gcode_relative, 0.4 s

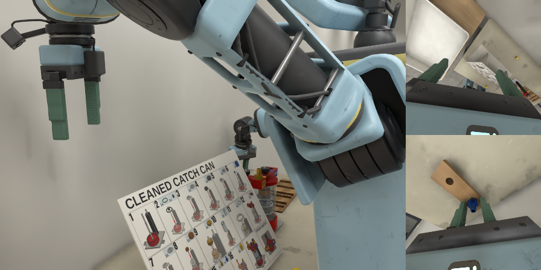R 524 -574 31, 12 -7 -99, 51 86 0, 32. L 402 356 411, 0 0 -100, 40 -92 0, 110. Base. Camera -50 755 515, 48 -85 -21, -87 -49 -2

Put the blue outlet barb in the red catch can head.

T1 G91 G1 X-0.6 Y0.8 Z5.9 A0.0 B0.0 C0.2 S14.7
